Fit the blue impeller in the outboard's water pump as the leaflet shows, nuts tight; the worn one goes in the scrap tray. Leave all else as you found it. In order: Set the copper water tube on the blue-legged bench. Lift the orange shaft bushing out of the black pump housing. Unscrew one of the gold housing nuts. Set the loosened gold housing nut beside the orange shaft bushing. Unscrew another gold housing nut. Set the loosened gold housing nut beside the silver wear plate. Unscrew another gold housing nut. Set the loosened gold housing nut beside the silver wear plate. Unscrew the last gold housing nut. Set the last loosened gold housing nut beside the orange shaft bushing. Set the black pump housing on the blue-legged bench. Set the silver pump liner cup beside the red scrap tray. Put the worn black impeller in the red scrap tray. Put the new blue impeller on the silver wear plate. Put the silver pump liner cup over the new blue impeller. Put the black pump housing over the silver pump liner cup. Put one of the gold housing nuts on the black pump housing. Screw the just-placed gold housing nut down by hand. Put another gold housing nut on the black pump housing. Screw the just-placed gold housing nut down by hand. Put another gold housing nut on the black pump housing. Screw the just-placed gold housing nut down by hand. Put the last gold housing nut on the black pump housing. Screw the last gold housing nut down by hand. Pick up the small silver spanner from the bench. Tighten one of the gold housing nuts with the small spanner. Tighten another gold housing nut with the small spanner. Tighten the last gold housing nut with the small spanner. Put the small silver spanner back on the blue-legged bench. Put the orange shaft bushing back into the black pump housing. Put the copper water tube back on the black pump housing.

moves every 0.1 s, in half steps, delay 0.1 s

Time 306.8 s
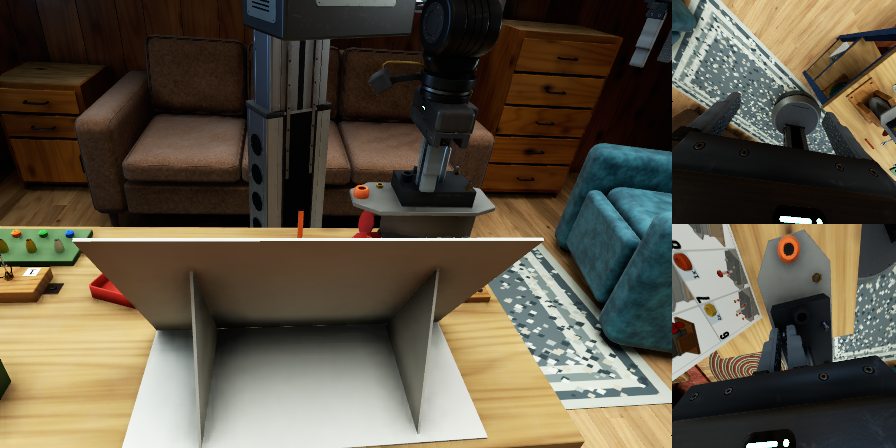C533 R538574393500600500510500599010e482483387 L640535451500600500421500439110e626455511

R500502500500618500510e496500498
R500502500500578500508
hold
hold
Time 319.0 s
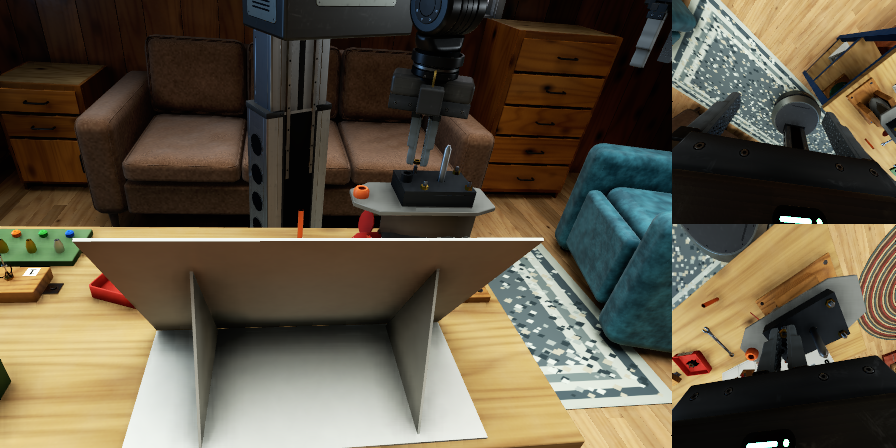C533 R536571406500600500598500480010e486468393 L640535451500600500421500439110e626455511

R500510498
R500514500
R500514500
R498514500
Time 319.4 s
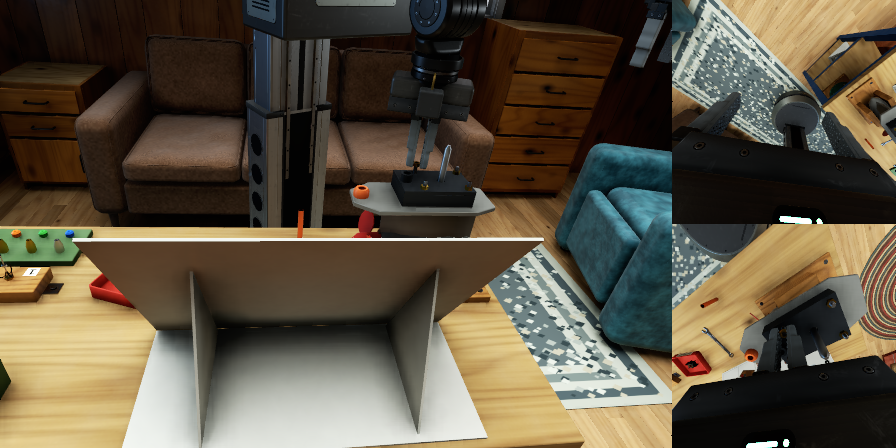C533 R536572406500600500598500480010e487470393 L640535451500600500421500439110e626455511

R498512500
hold
hold
R500504500500544500500
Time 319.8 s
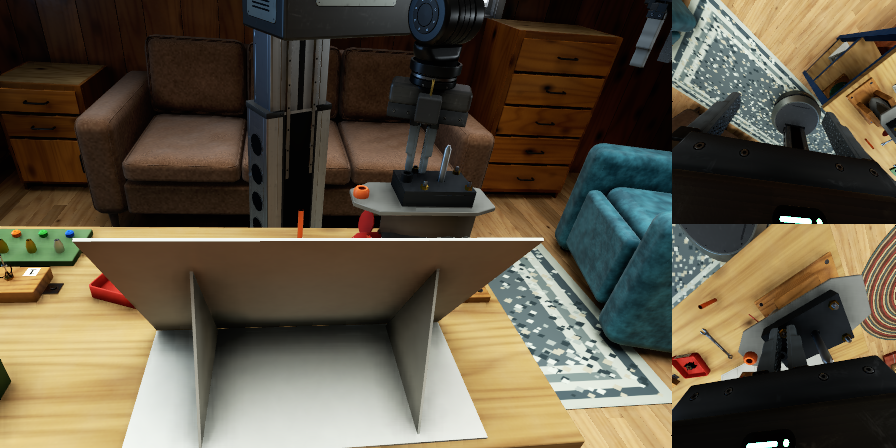C533 R536574406500600500598500480010e487470392 L640535451500600500421500439110e626455511

R500504500500590500500
R500504500500616500500
R500504500500620500500
R500504500500620500500e491512493
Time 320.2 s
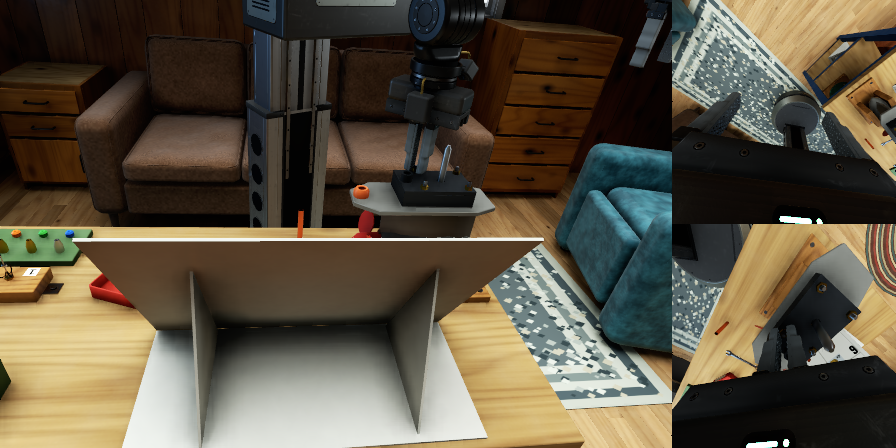C533 R536574406500600500571500429010e486474391 L640535451500600500421500439110e626455511

R500504500500620498500
R500504500500620498500
R500504500500622500500e494512494
R500504500500620500500
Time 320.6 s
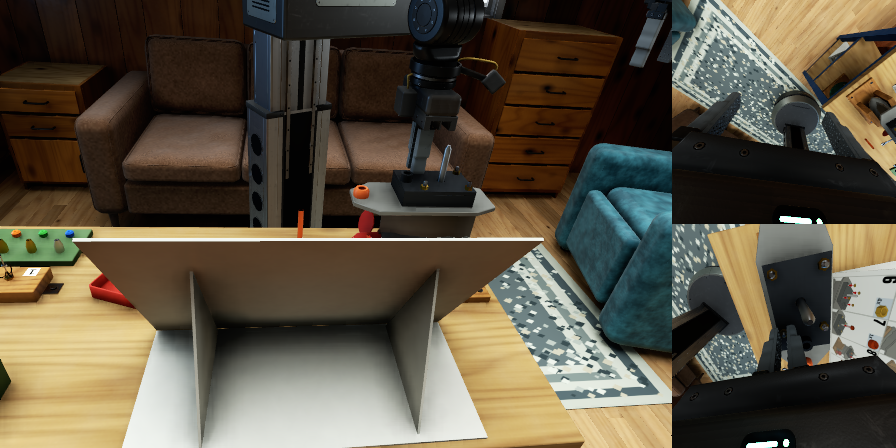C533 R536574406500600500497500400010e484477389 L640535451500600500421500439110e626455511

R500504500500620500500
R500504500500620500500
R500504500500620500500e496508496
R500504500500620500500
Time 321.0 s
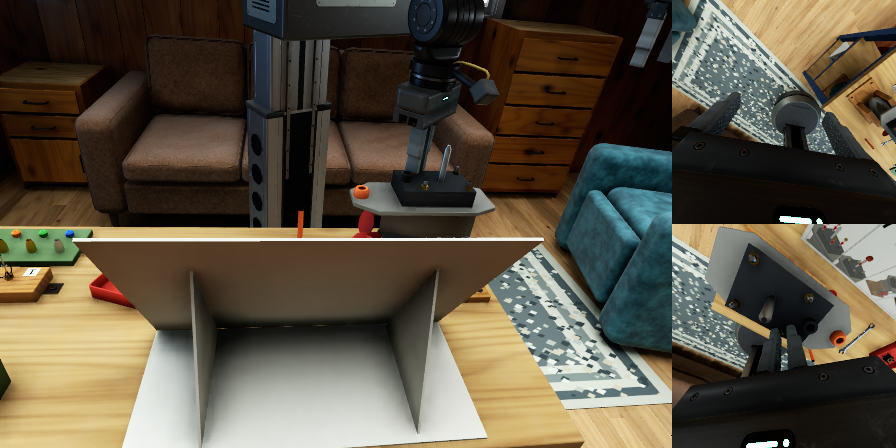C533 R536574406500600500425500434010e483481388 L640535451500600500421500439110e626455511

R500504500500620500500e498504498
R500504500500620500500e500490502
R500504500500618502500
R500504500500618502500
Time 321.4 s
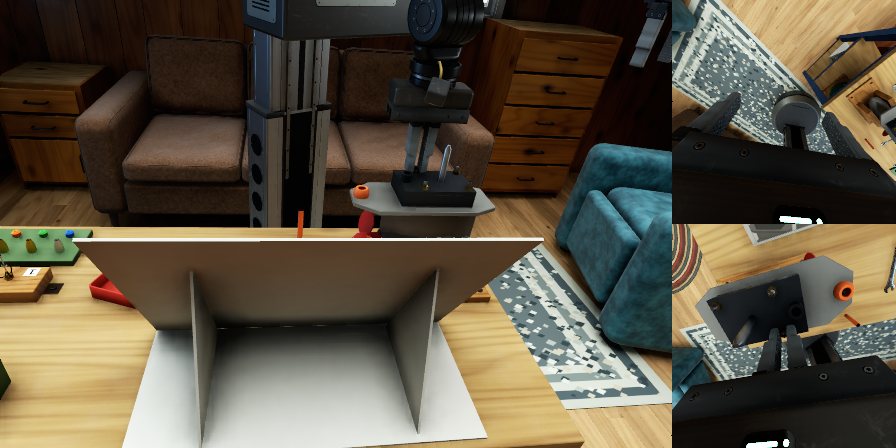C533 R536574406500600500400500500010e483481388 L640535451500600500421500439110e626455511

R500504500500620500500e496498498
R500504500500618500500e500488502
R500504500500618500500
R500504500500618500500e498506498
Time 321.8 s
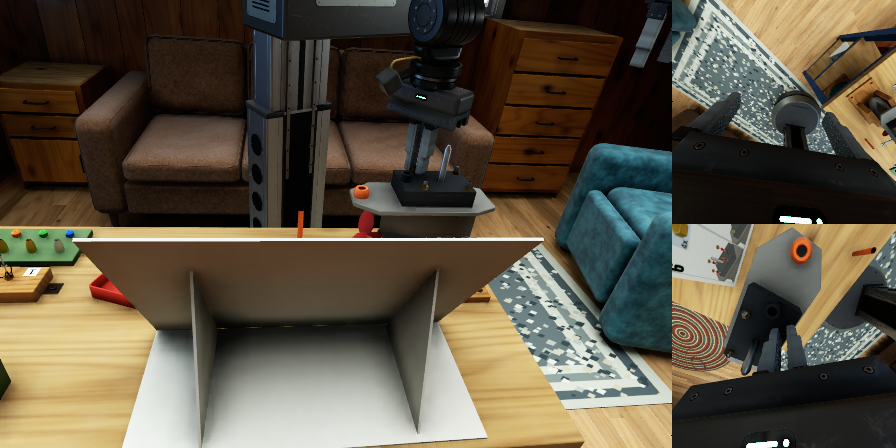C533 R536574406500600500439500579010e484482388 L640535451500600500421500439110e626455511

R500504500500620500500e496490500
R498504500500620500500e498486502
R498504500500612500510
R498504500502574500508
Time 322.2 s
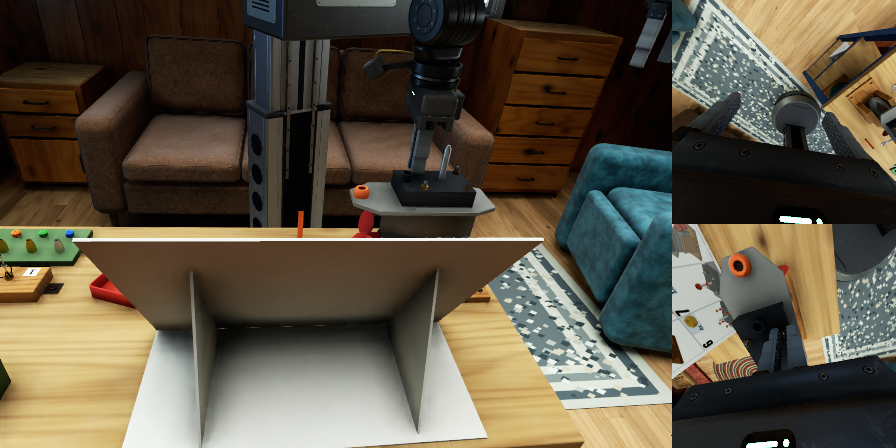C533 R536574406500600500516500599010e483482388 L640535451500600500421500439110e626455511

R498504500502532500500
hold
R500502500500492500500
R502502502500450500500
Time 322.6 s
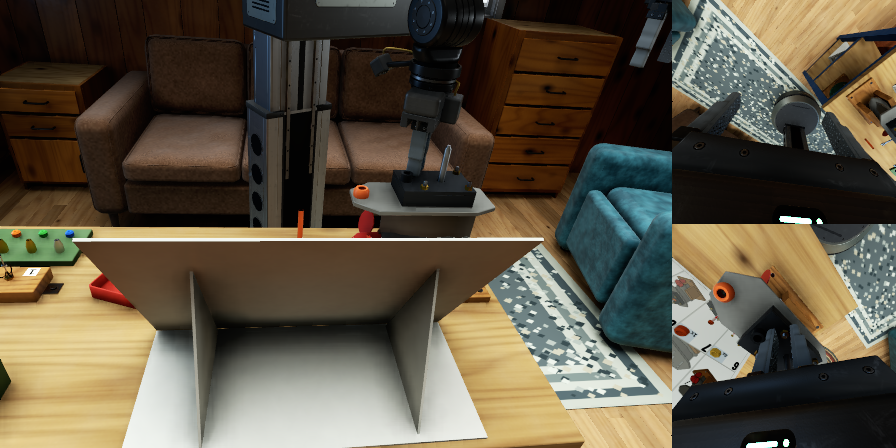C533 R536574406500600500538500592018e483483388 L640535451500600500421500439110e626455511

R500502502500406500500e502474506
R500502500500380500500
R500500500500374500500
R500500500500374500500
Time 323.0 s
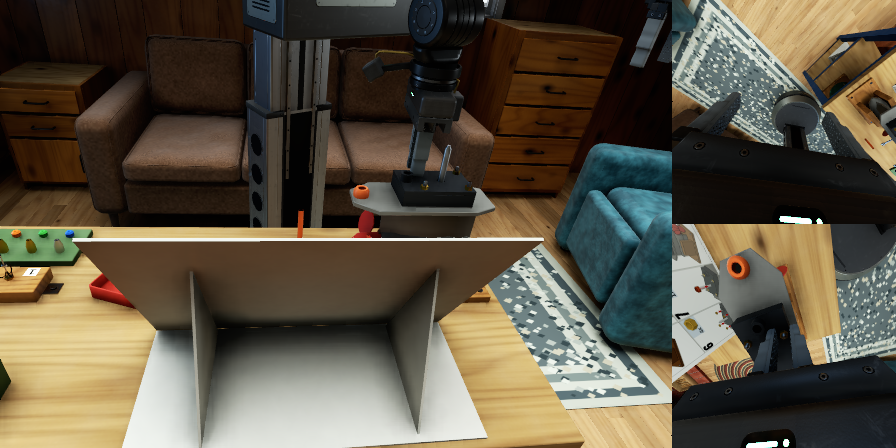C533 R536574406500600500487500599018e484480389 L640535451500600500421500439110e626455511

R500502500500372500500e500474506
R500502500500372500500
R500502500500374500500
R500500500500374500500e505472510
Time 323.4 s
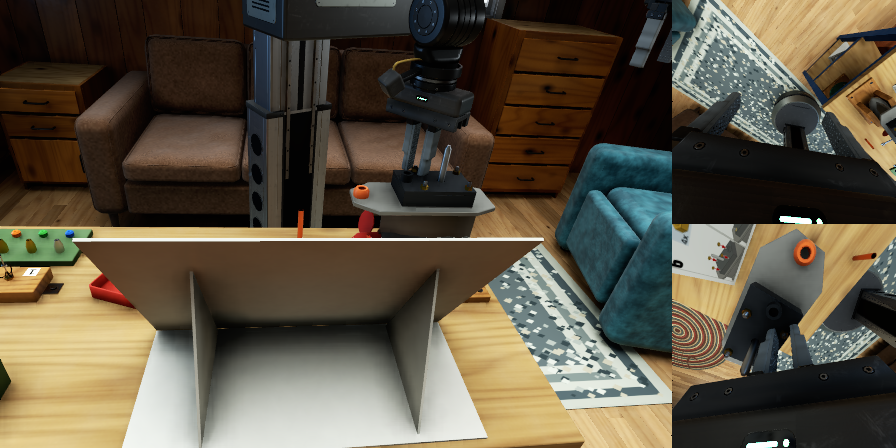C533 R536574406499600500410499543018e485476390 L640535451500600500421500439110e626455511

R500500500500374498500
R498502500500374498500
R498502500500374500500e505472512
R500502500500374500500
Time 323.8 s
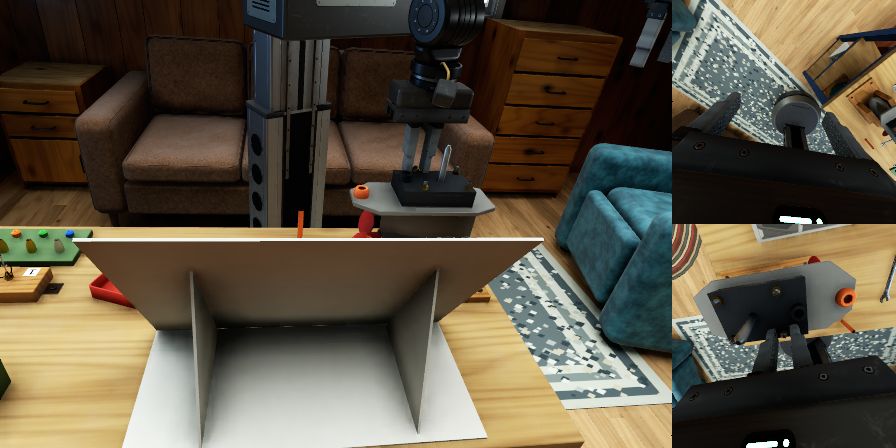C533 R536574406500600500408500460018e486472392 L640535451500600500421500439110e626455511

R500502500500372500500e503482508
R500502500500372500500e496494500
R500500500500372500500
R500502500500374500500
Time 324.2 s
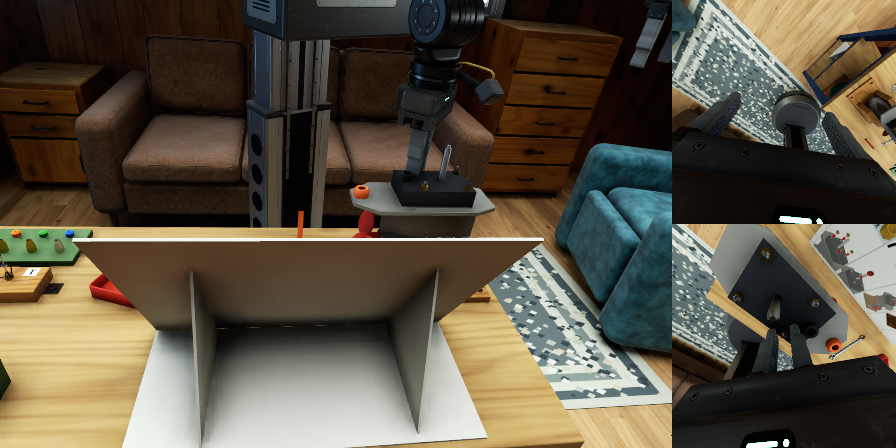C533 R536574406500600500463500407018e487470393 L640535451500600500421500439110e626455511

R500502500500374500500e498496500
R500502500500374500500
R500502500500372500500e496500498
R500502500500372500500
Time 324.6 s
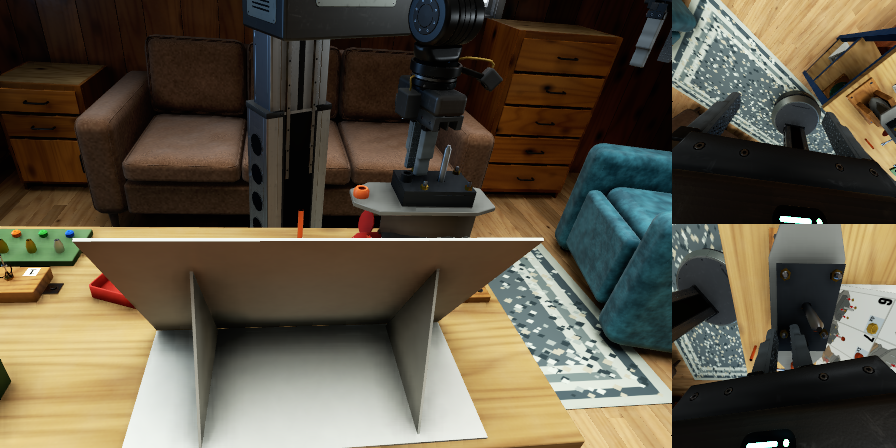C533 R536574406500600500555500417018e487470393 L640535451500600500421500439110e626455511

R498502500500372500500
R498500500500374500500
R500502502500382500483
R500502500500420500500
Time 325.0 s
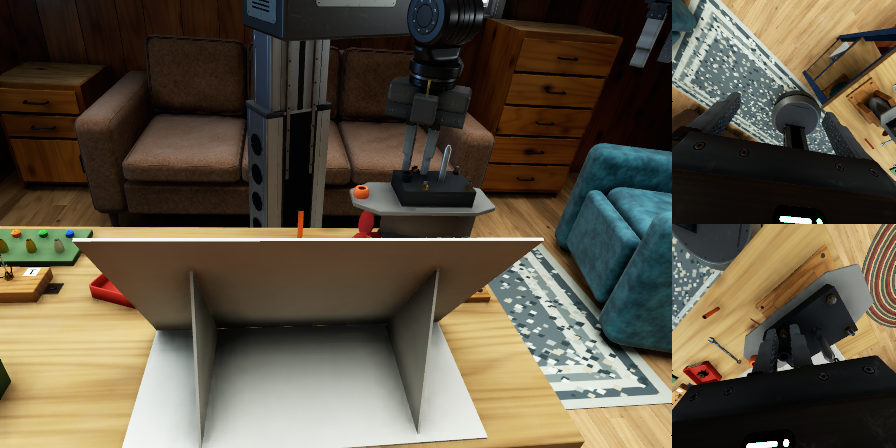C533 R536574406500600500599500489018e488468394 L640535451500600500421500439110e626455511

R500502500
hold
hold
R500502500500500500500
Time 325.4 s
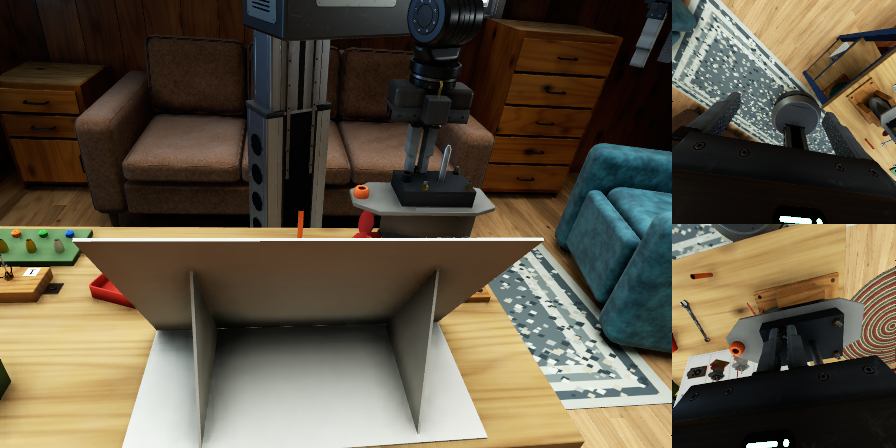C533 R536574406500600500599500514010e488467394 L640535451500600500421500439110e626455511

R500502500500508500500
R500502500500548500500
R500502500500594500500
R500502500500620500500
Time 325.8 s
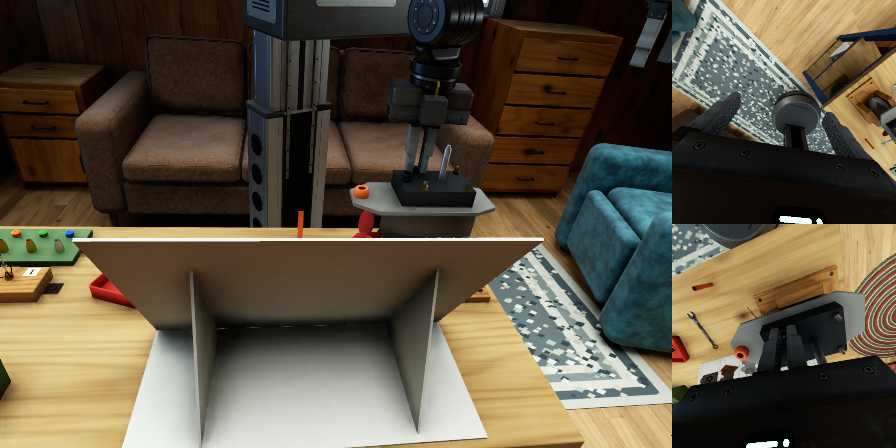C533 R536574406500600500599500483010e488469393 L640535451500600500421500439110e626455511

R500502500500626500500
R500502500500626500500e489510491
R500502500500626500500
R500502500500628500500
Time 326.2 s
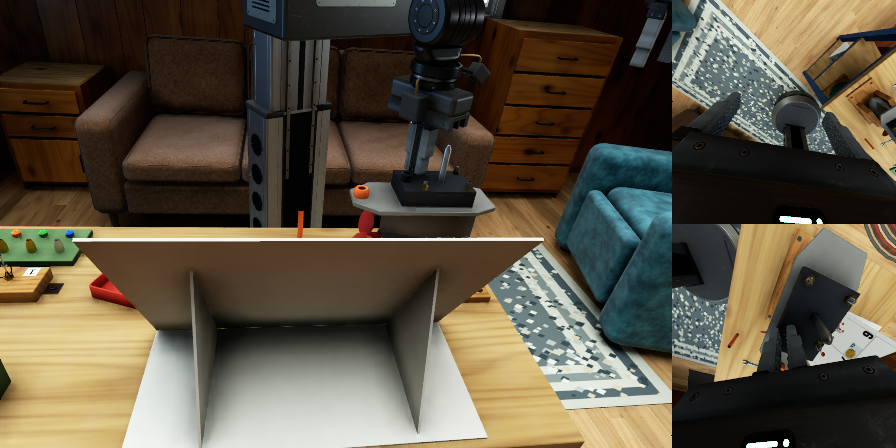C533 R536574406500600500550500413010e486473391 L640535451500600500421500439110e626455511

R500502500500626500500
R500502500500626500500e489508493
R500502500500626500500
R500502500498626500500
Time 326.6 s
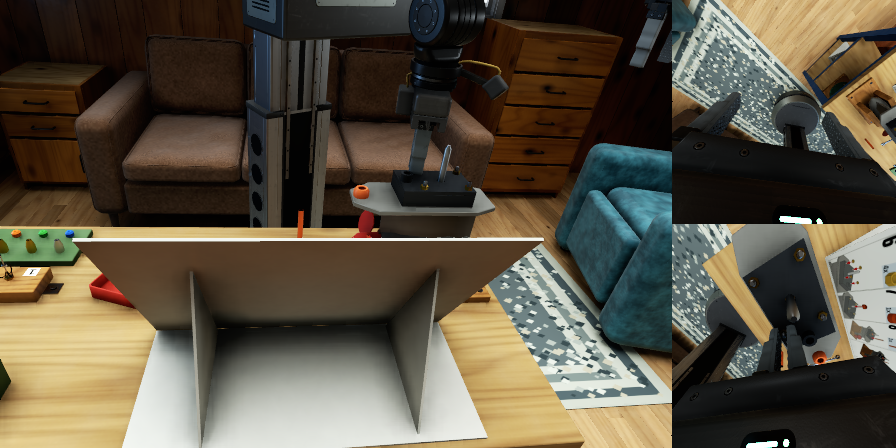C533 R536574406500600500477500403010e485476390 L640535451500600500421500439110e626455511

R500502500498628500500
R500502500500628500500
R500502500500626500500e494510494
R500502500500626500500
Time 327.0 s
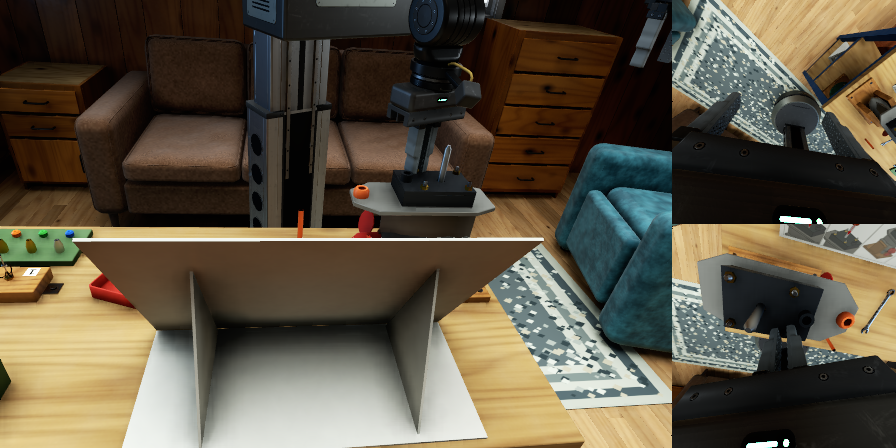C533 R536574406500600500410500456010e484480389 L640535451500600500421500439110e626455511

R500502500500626500500
R500502500500626500500e500494502
R500502500500628500500e500484504
R500502500500626500500
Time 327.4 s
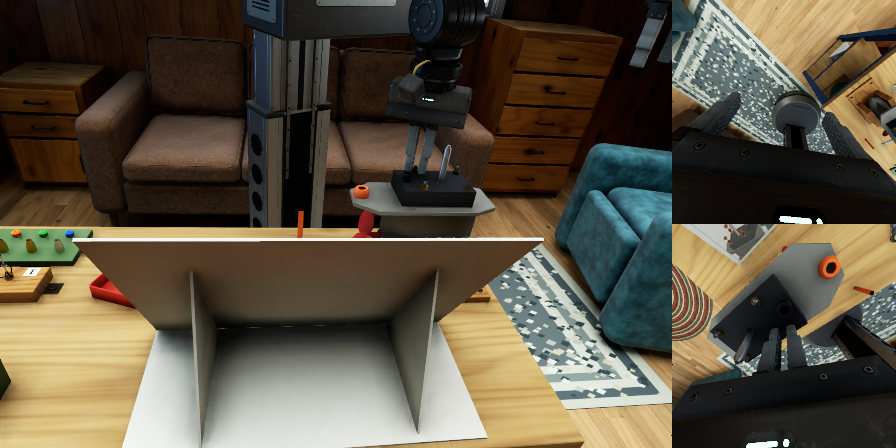C533 R536574406500600500413500549010e483481388 L640535451500600500421500439110e626455511

R500502500500628500500e498496500
R500502500500626500500e500488502
R500502500500628500500
R500502500500626500500e496502498
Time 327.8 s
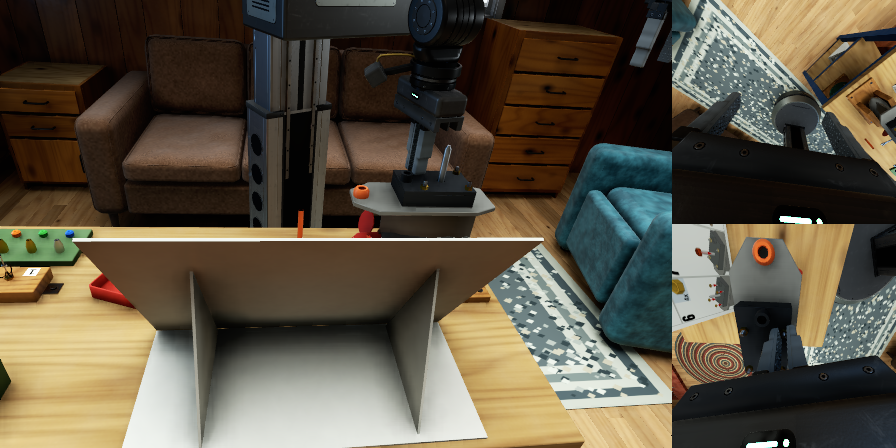C533 R536574406500600500482500598010e483482388 L640535451500600500421500439110e626455511

R500502500500620500510e502490504
R500502500500578500508
R500502500500534500500
hold
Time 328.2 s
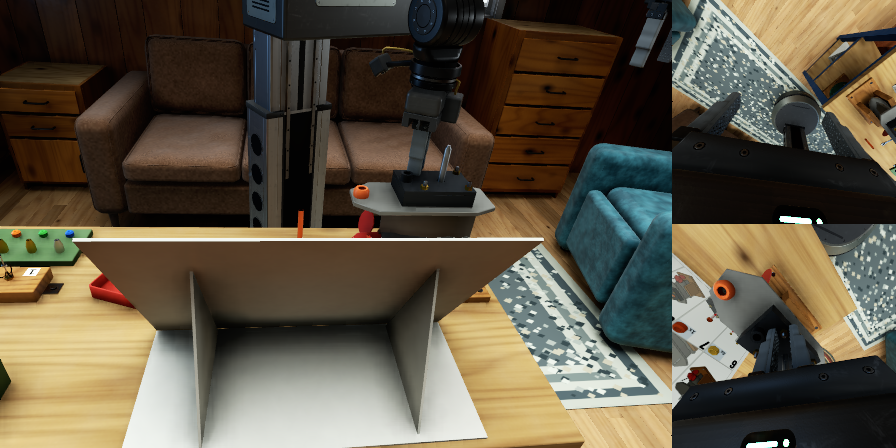C533 R536574406500600500538500593018e483481388 L640535451500600500421500439110e626455511

hold
hold
R498502500500450500500e502480506
R500502500500402500500
R500502502500378500500
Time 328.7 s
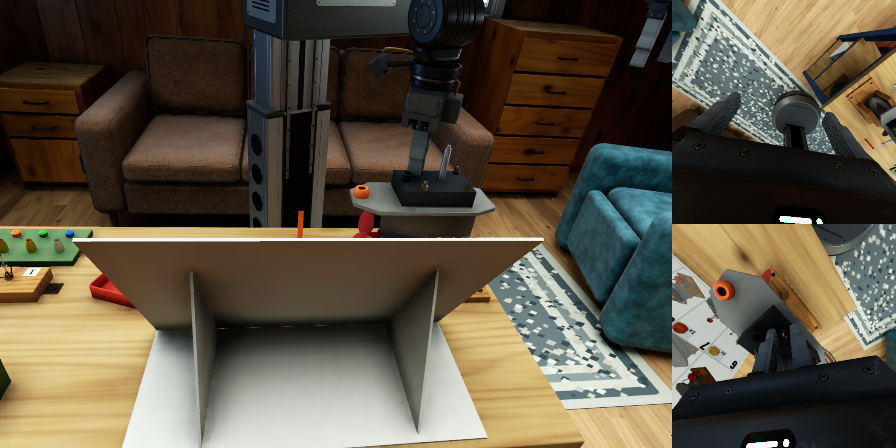C533 R536574406500600500518500598018e484479389 L640535451500600500421500439110e626455511

R500502502500374500500
R500502500500372500500e507474510
R500502498500372500500
R500502500500372500500
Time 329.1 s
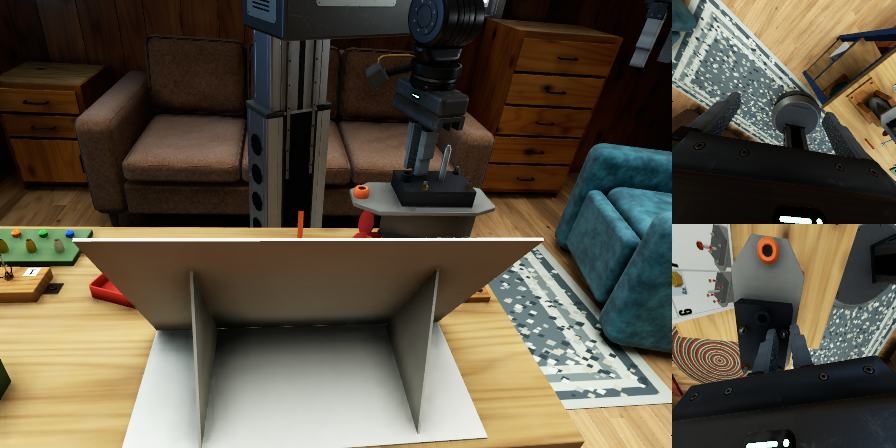C533 R536574406500600500437500578018e485476390 L640535451500600500421500439110e626455511

R500500500500372500500e505474510
R500500500500372500500
R500502500500374500500e505472512
R500502500500374500500
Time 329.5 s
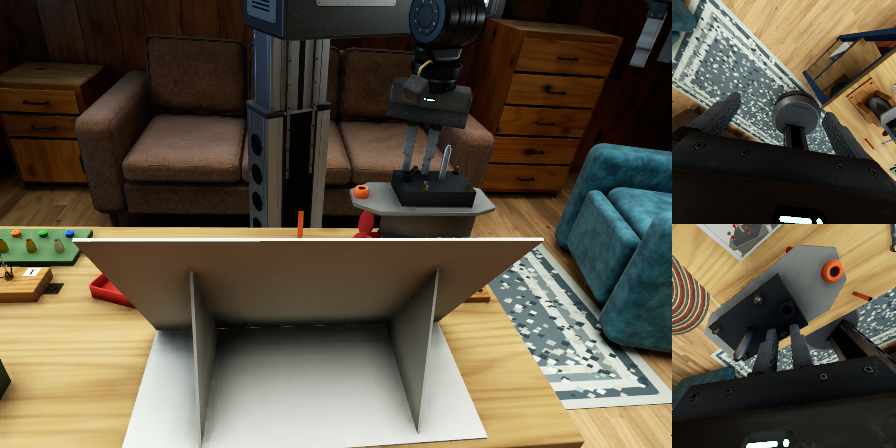C533 R536574406500600500400500502018e487472392 L640535451500600500421500439110e626455511

R498502500500372500500
R498500500500374500500e498490502
R500502500500372500500
R500502500502374500500
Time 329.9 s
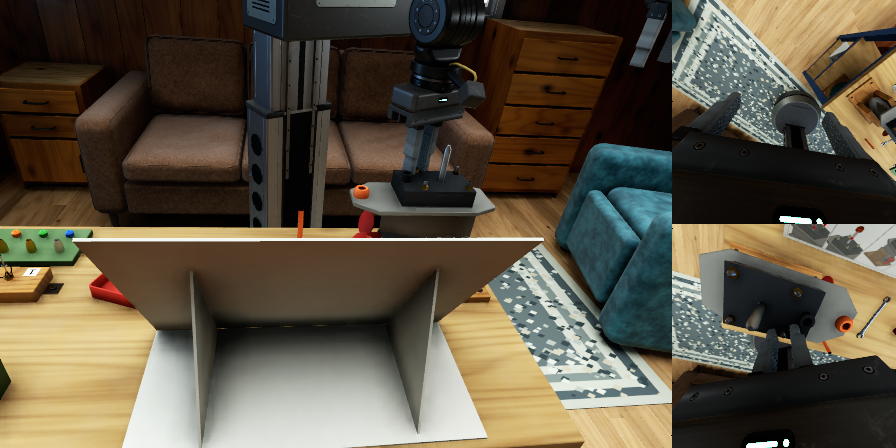C533 R536574406500600500434499425018e487470393 L640535451500600500421500439110e626455511

R500502500500374500500e494496498
R500502500500372500500
R500504502500372500500
R500502500500372500500e494494498
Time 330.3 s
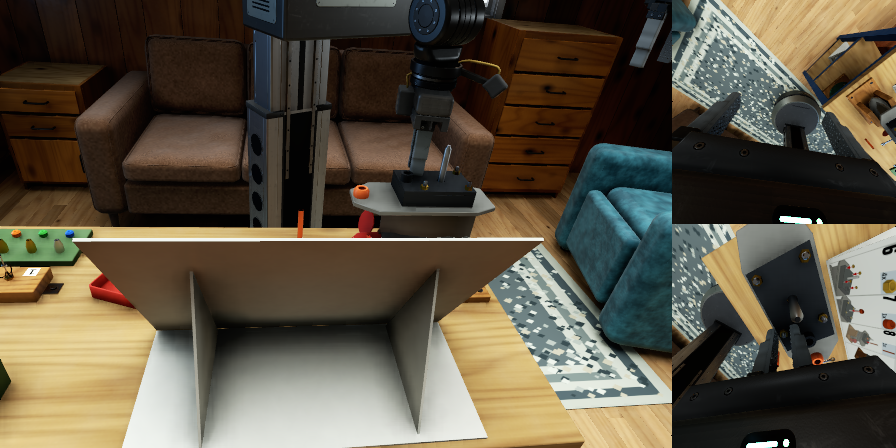C533 R536574406500600500516500401018e488470393 L640535451500600500421500439110e626455511

R498502500500374500500
R498502500502372500500e494496498
R500502500500372500500e496496500
R500502500500374500500
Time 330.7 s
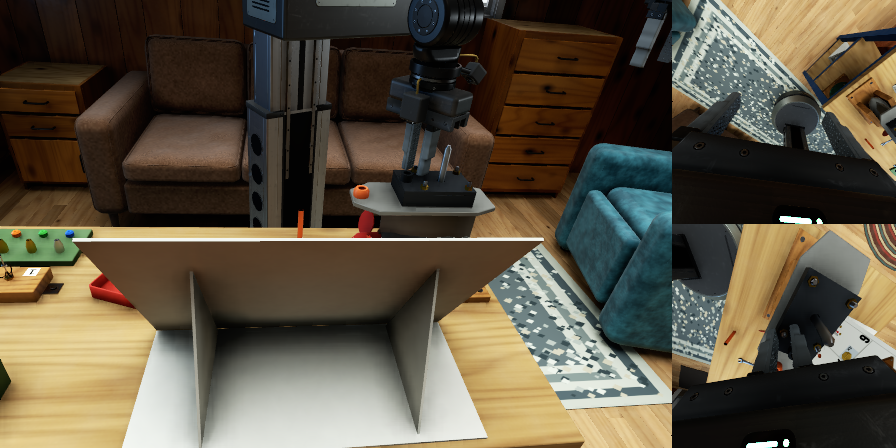C533 R536574406500600500586500449018e487470393 L640535451500600500421500439110e626455511

R500502500500382500483
R500500500500422500500
R500502502500466500500
hold
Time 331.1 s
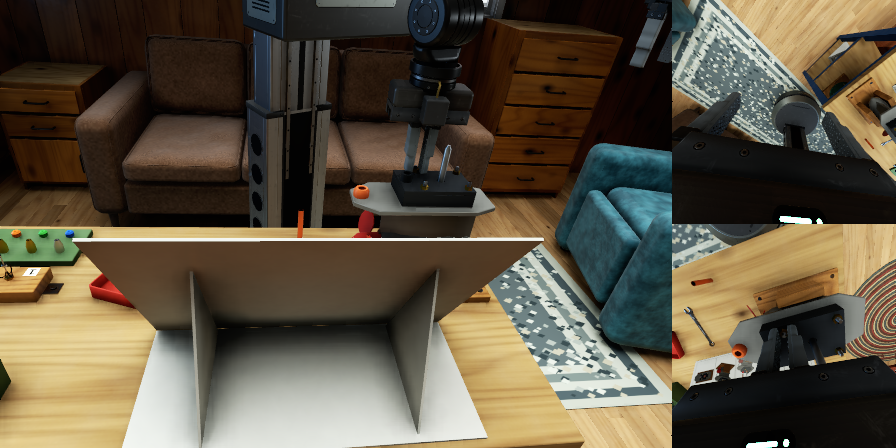C533 R536574406500600500599500513010e487469393 L640535451500600500421500439110e626455511

R500502500500508500500
R500502500500548500500
R500502500500594500500
R500502500500620500500
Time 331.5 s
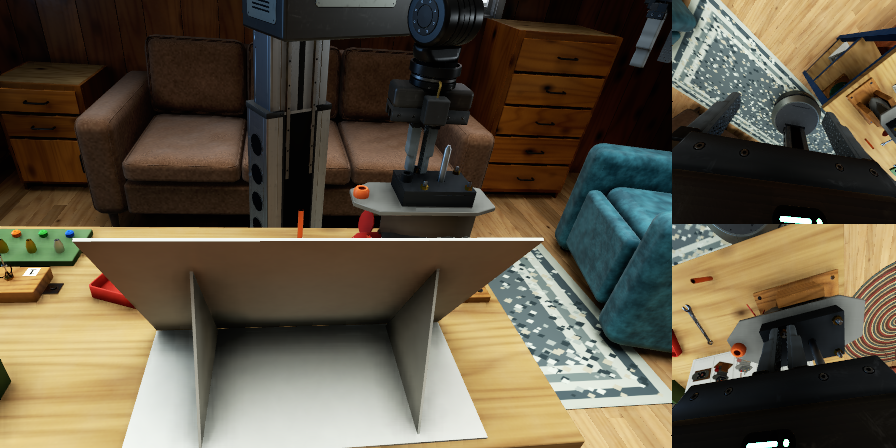C533 R536574406500600500600500502010e487469393 L640535451500600500421500439110e626455511

R500502500500626500500e491512491
R500502500500628500500
R500502500500628500500
R500502500500628498500e489512493
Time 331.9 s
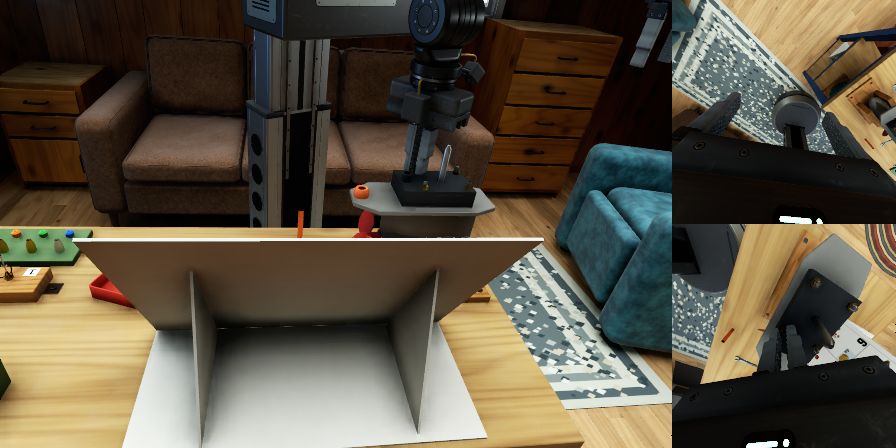C533 R536574406500600500568500427010e486473391 L640535451500600500421500439110e626455511

R500502500500628498500
R500502500500628500500
R500502500500626500500
R500502500500628500500e496510496
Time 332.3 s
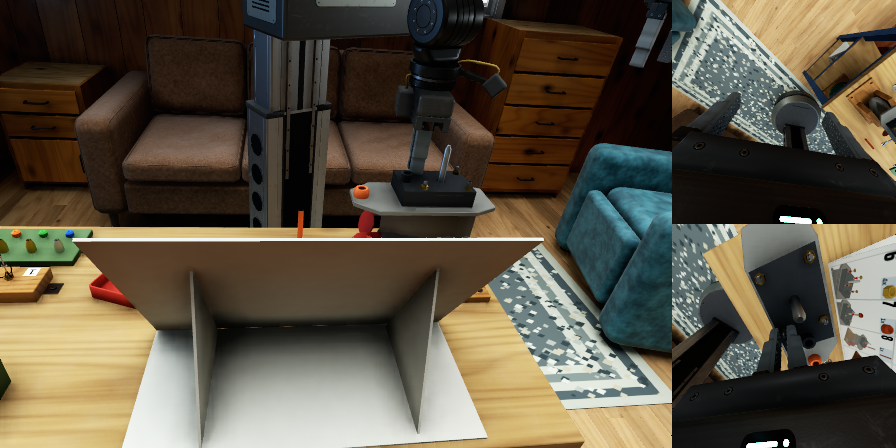C533 R536574406500600500488500401010e484477389 L640535451500600500421500439110e626455511

R500502500500626500500
R500502500500628500500
R500502500500626500500
R500502500500628500500e498506498
